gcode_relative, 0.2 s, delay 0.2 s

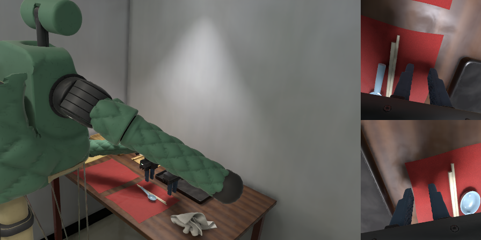R 597 -197 41, -1 0 -100, -100 -1 1, 26. L 589 -33 46, 1 0 -100, 100 1 1, 25. Base. Camera -443 -1088 957, 71 60 -35, 67 -74 9

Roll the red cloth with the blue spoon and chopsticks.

T1 G91 G1 X0.3 Y1.8 Z-1.9
T2 G91 G1 X1.6 Y0.8 Z-2.3
